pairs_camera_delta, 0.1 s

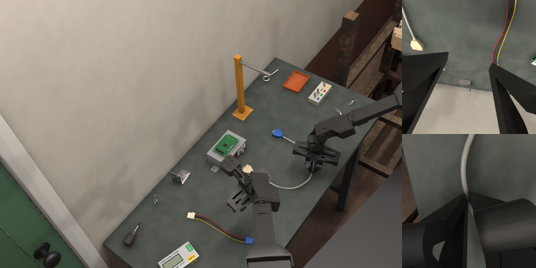R 385 123 1625, 5 64 77, -92 -27 28, 3. L 131 195 1438, -10 36 93, -73 61 -31, 48. Camera 2230, -12 -60 -79

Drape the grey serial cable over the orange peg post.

R: position x=-13 y=-23 z=-20 rotation rx=+0.8 ry=-2.3 rz=+4.3 grip=-3
